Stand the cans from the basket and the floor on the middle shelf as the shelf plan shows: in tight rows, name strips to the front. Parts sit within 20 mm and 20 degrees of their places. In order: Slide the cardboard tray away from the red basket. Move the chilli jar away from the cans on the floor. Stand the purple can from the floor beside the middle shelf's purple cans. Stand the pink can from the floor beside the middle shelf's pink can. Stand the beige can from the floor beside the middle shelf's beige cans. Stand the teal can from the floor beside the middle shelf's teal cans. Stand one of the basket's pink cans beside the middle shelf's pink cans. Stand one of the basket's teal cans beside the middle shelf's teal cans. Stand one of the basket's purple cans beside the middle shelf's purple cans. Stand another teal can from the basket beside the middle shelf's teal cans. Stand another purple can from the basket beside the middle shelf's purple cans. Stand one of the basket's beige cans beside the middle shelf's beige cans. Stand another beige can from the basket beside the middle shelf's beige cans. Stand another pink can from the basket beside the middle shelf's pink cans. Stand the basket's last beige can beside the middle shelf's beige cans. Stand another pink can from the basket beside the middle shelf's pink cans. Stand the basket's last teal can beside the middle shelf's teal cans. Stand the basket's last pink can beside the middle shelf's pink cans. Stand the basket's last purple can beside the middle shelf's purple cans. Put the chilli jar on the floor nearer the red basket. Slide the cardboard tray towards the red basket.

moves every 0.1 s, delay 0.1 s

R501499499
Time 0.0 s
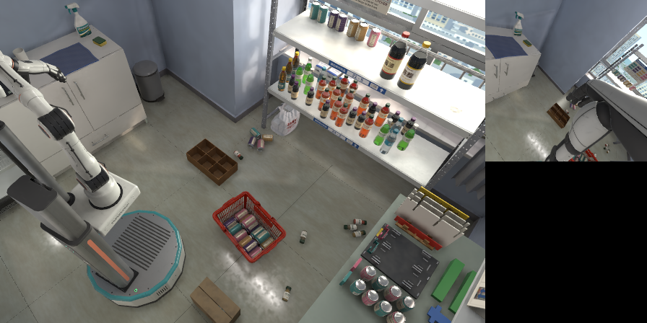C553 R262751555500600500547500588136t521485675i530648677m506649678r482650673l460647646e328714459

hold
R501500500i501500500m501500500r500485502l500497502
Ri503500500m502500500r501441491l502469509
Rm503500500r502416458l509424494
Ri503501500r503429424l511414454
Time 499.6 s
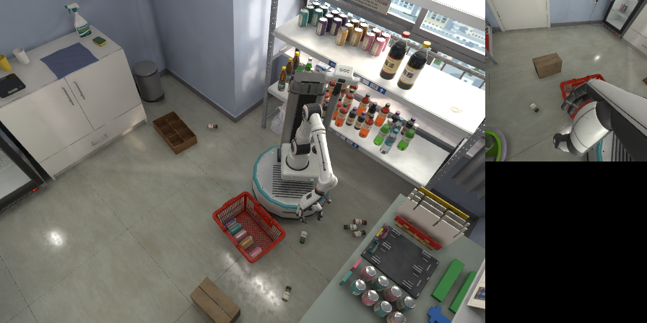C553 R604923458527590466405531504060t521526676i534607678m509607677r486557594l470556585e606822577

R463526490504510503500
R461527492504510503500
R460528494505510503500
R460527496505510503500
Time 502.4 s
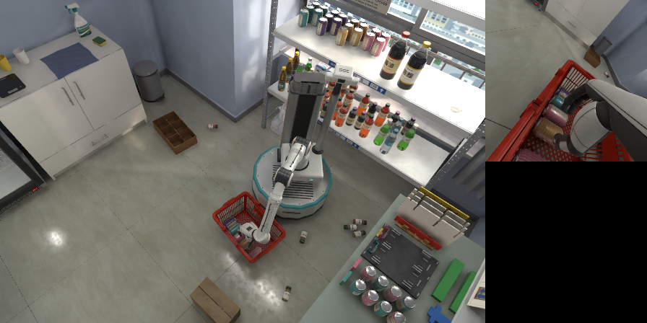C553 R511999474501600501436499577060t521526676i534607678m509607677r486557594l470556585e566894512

R500513497
R500505499
hold
hold
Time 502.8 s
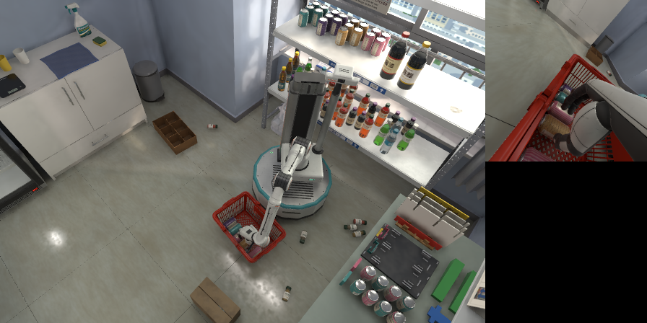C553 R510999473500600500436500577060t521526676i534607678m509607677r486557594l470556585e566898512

R500500501
R496508503
R491517505
R490524504
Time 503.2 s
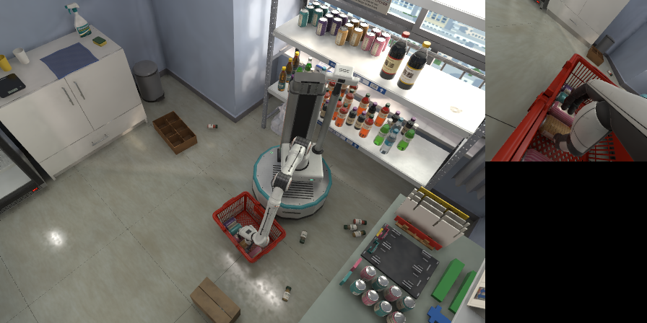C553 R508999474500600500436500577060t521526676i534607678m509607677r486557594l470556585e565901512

R491526503
R495525502
R498523500
R500519499
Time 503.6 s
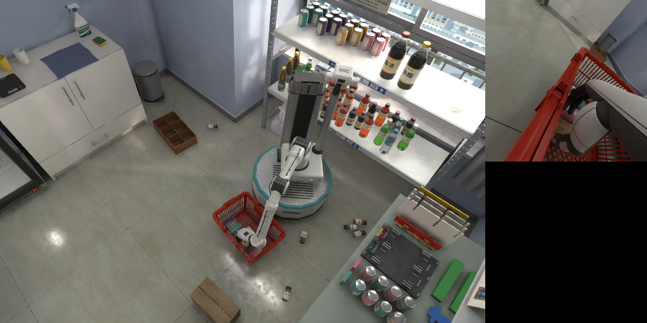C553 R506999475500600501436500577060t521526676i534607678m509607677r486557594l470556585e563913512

R501517500
R501515499
R501512499
R502509497
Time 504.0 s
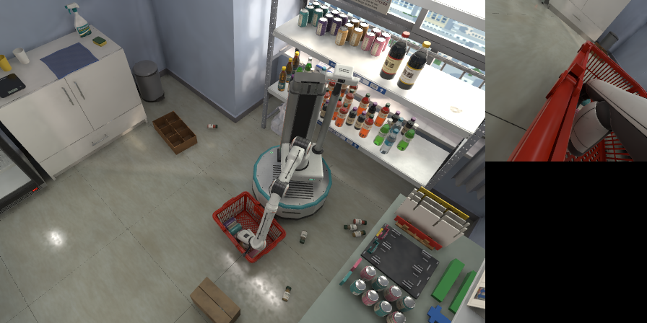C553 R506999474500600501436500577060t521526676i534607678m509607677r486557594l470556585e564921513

R504507495
R505506495
R505507496t500504500i500501500m500501500
R504506496t500505499i500499500m500500501
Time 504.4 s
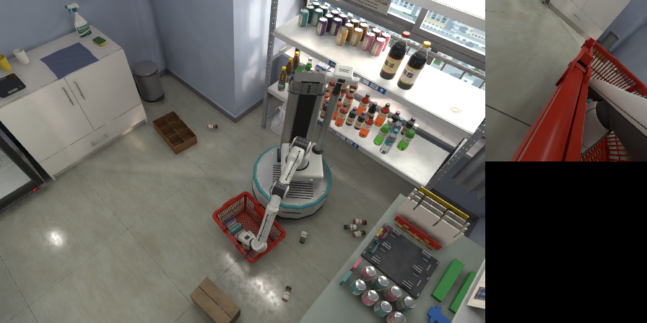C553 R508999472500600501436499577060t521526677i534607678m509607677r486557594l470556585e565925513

R504506495t501514498i499494499m500495499r500500497l500500497
Rt502524495i499488498m499488497r500500496l500500496
R503502500t503530494i498485498m499483496r500500496l501500496
R507502505t503529493r500500496l501501496
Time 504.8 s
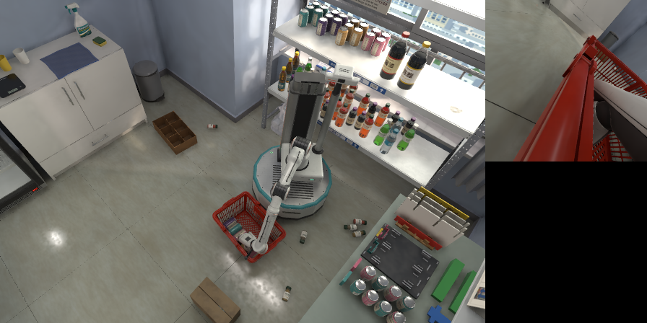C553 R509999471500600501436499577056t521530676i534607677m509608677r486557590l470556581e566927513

R512502510t502529493i498485498r500500496
R518502516m500483496r500501496l501501497
R522502519r500501496l500501497
R523502521
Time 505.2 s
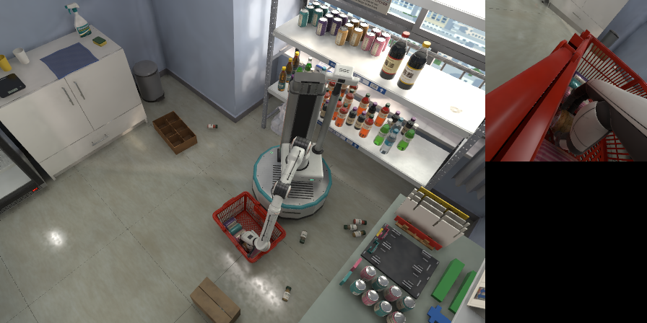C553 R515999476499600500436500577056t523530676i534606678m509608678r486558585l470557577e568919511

R524502521r500501496l500501497
R523502521
R523502521t500529493r499501497l500501497
R523502521
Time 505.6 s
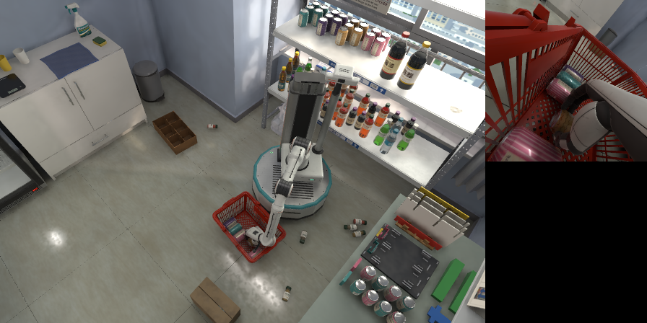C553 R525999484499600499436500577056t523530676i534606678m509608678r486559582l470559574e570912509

R522502520r499502498
R518502516
R513501512t499522495i499489498m500488497
R508501508t500507499i500496500m500496499r500499500
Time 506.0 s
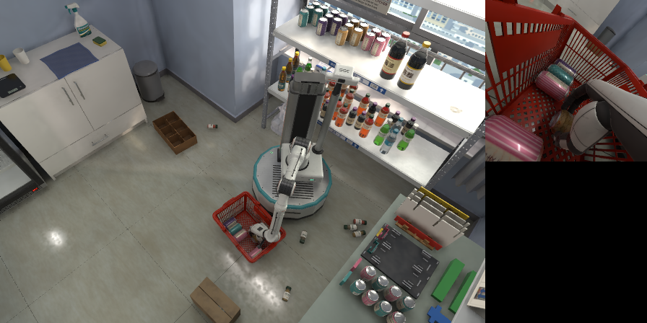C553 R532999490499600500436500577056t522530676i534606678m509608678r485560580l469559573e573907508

R503500503t500499500i500501500m500501500r500499501
Rt500499500m500501500
R501499501t500499500i499502500m500502500
R501495501t500498500i500502500m500502500
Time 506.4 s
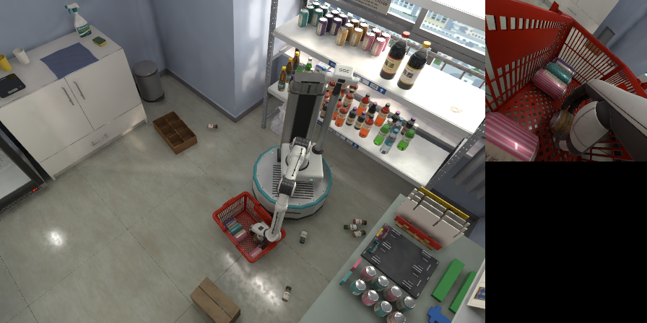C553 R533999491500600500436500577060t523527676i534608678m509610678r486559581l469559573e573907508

R500491501t500493500i500506500m500506500r500499502l500499502
R500485501501500499500t499487500i500511500m500510500r500500505l501497504
R500480501502500497500t499488500i500509500r500499505l501497507
R501482502503500493500m500504500l500499505
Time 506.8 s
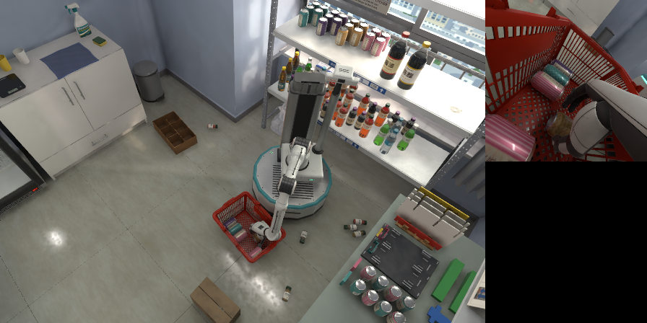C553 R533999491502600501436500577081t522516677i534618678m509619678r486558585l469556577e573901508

R501485504504500490500r500499507l500500503
R502488505505500488500l501500502
R502490505506499488500r500500506l501500502
R501492504505499490500r500500503l501500502
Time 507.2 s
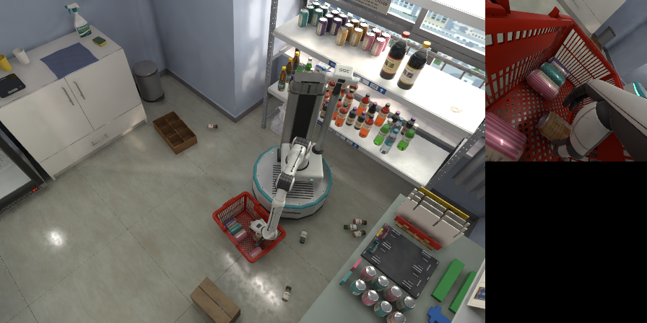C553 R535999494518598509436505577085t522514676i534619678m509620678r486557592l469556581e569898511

R500494503503500493500l500500503
hold
hold
Rl501500501
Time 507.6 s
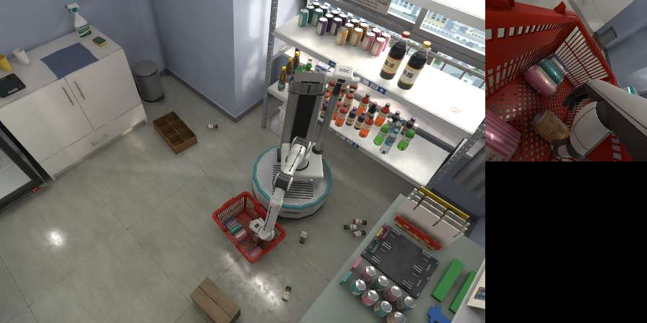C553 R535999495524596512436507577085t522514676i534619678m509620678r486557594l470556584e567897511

R500499500
R500500500
R501508500498500502500
R502517500497500504500
R502521500497501504500
R502520499497501504500
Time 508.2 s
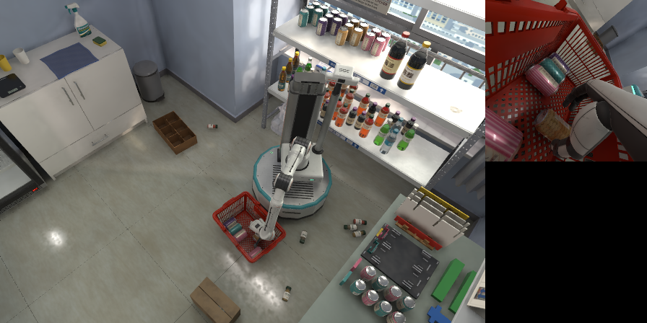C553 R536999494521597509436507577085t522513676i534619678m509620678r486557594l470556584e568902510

R502518499
R501516499
R500513500
R500511500t500503500i500497500m500497500
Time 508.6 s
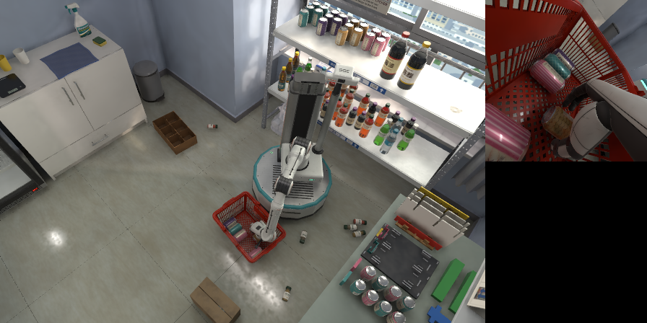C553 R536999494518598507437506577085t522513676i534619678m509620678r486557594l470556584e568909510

R500509500t500509500i500491500m500492500
R501508500t500512500i500488500m500488500
Rt500511500i500488500m500488500
Rt500510500i500489500m500488500
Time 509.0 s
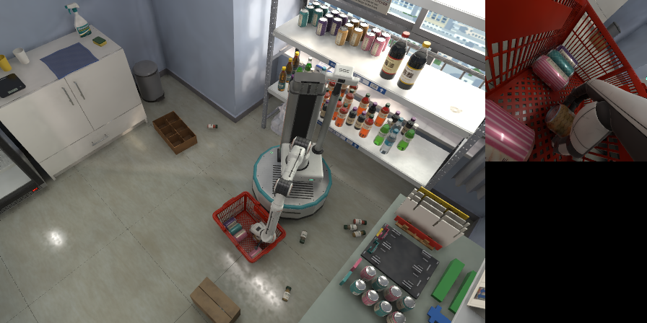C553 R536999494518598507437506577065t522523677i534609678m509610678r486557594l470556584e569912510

Rt500498500i499500500m499500500
Rt500510498i499496499m499496498r500500498l500500499
R500500500499500500500t501523496i499492498m499492497r500500496l500500496
Rt502532493i499486497m500486496r500500496l501501496
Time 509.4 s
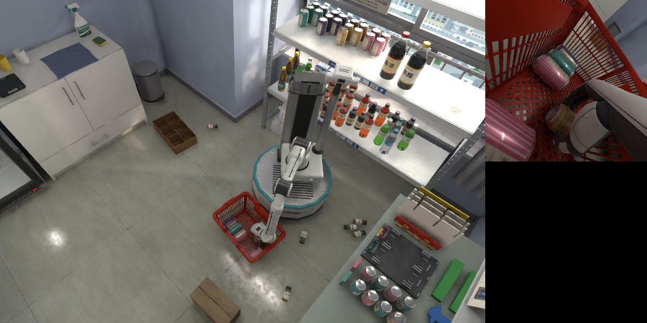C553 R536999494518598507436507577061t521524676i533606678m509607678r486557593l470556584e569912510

Rt502530494r500500496l501501496
Rt502531493i499484497m500484496r500500496l501501497
Rr500501496l501501497
Rr500501496l500501497
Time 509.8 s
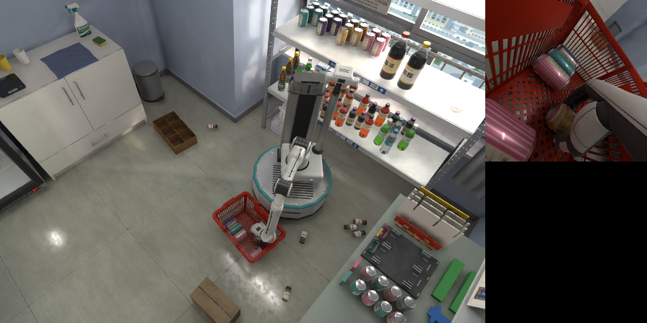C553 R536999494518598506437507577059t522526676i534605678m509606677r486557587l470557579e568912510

R500497500r500501496l500501497
R499491500
R499484500r500501496l500501497
R499478500
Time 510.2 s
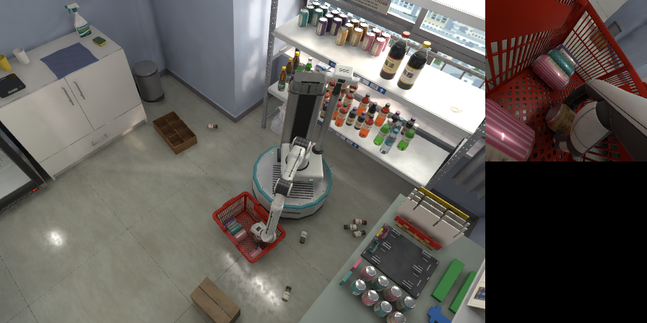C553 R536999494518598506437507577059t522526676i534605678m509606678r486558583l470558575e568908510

R499473501
R497463501r499502498l500501499
R495453501
R495447501
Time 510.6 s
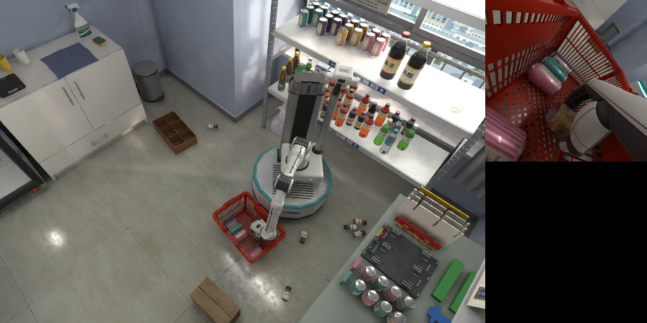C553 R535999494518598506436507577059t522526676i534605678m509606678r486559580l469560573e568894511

R495444501
R495445500
R495447499
R498451497501500498500
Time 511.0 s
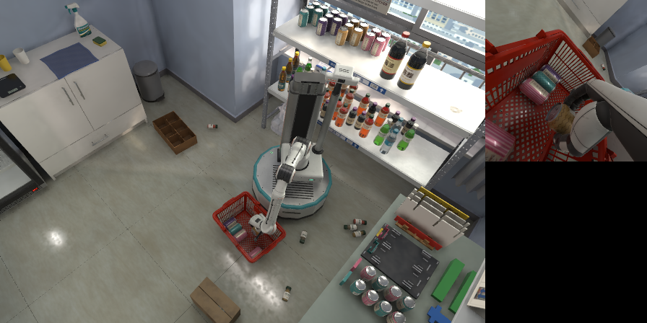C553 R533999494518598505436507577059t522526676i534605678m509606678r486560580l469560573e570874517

R501453492500499497500
R505456486498499496500
R510458481497499495500
R513459475497499493500
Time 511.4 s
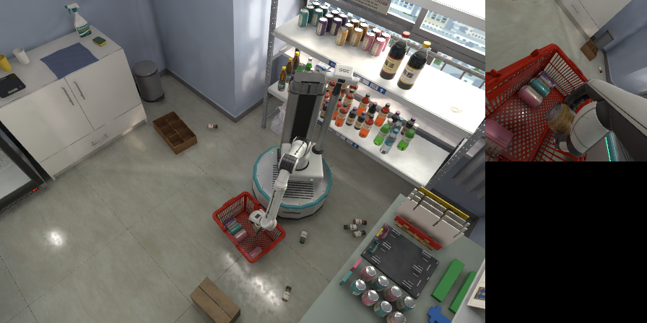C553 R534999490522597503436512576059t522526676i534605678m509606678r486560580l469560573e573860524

R516460471496498492500
R519462469495497491500
R521462468494497490500
R522462466493496489500
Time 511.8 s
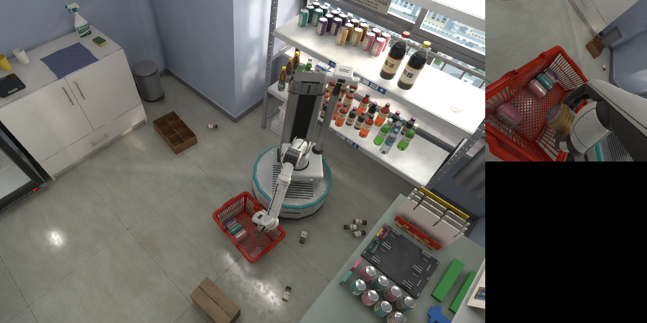C553 R542994477533594498435524572059t522526676i534605678m509606678r486560580l469560573e577853528

R523464467492496489500
R524465468492495490500
R525464467492495490500
R526463468491495489500
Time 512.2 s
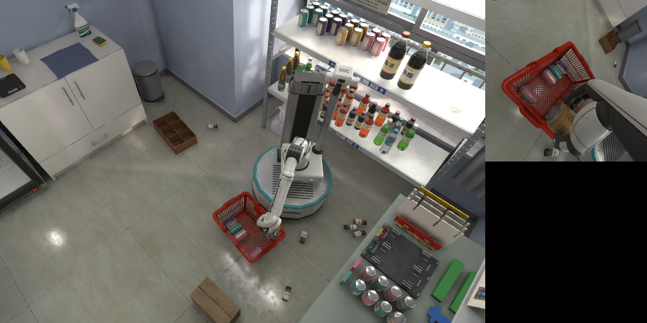C553 R554978462547588491435541564059t522526676i534605678m509606678r486560580l469560573e581849530

R526463469491494489500
R526463470491493490500
R526463471491493491500
R526463473490494490500
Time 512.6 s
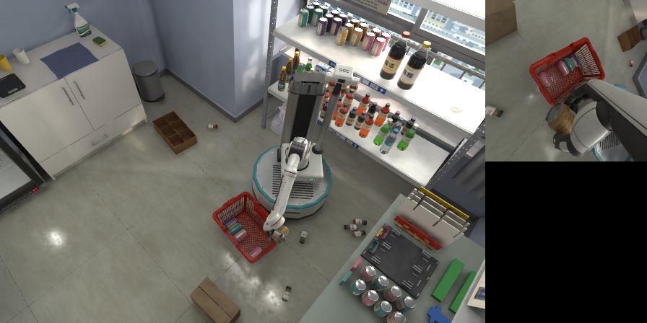C553 R566962448560579485437558552059t521526676i534605678m509606678r486560580l469560573e584846532

R527462474490493490500
R527461476490493491500
R528459476490492491500
R528458478490492491500
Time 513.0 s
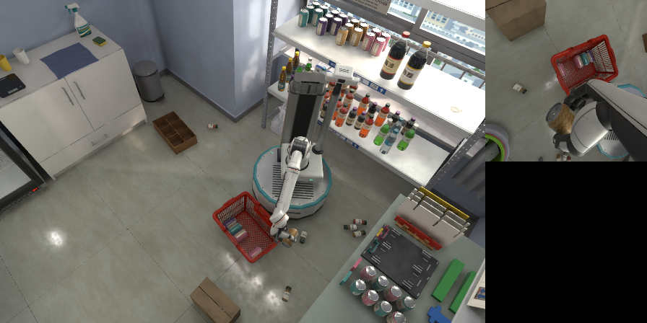C553 R579945437571568482441572536059t521526676i534605678m509607678r486560580l469560573e586844534

R528458479489492491500
R528457481489492491500t503531493r500501499
R527458483489492491500
R528456485489491491500
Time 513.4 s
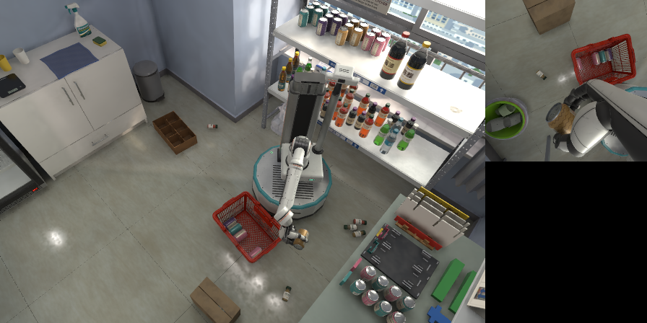C553 R592927428581556482447583517059t521526676i534605678m509607678r486560579l469560572e588842536

R528455486489491492500
R528454488489492492500
R527455490489491492500
R527454492488491492500
